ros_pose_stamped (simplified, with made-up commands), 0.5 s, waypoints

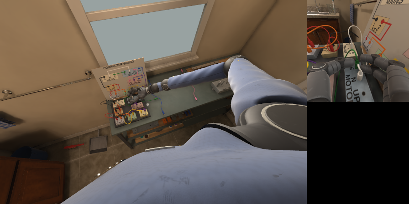R 707 -1 923, 23 88 -41, 97 -26 0, 12, tips 0 -19 158, 15 14 159, -15 17 159. Base. Head -19 58. Camera 122 -30 1733, 49 -17 -85, -33 -94 0
pose: {position: {x: 0.7071, y: -0.0011, z: 0.9226}, orientation: {x: -0.667, y: -0.511, z: -0.429, w: 0.332}}
gripper: {position: 0.0118}
thumb: {thumb_x: 0.0000, thumb_y: -0.0189, thumb_z: 0.1585}
index: {index_x: 0.0152, index_y: 0.0143, index_z: 0.1590}
middle: {middle_x: -0.0152, middle_y: 0.0166, middle_z: 0.1592}
base: {forward: 0.0000, left: 0.0000, turn_left: 0.000}
head: {pan: -0.335, tilt: 1.017}

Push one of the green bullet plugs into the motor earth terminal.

pose: {position: {x: 0.7067, y: -0.0009, z: 0.9230}, orientation: {x: -0.667, y: -0.512, z: -0.429, w: 0.331}}
gripper: {position: 0.0323}
thumb: {thumb_x: 0.0000, thumb_y: -0.0299, thumb_z: 0.1585}
index: {index_x: 0.0152, index_y: 0.0241, index_z: 0.1600}
middle: {middle_x: -0.0152, middle_y: 0.0241, middle_z: 0.1600}
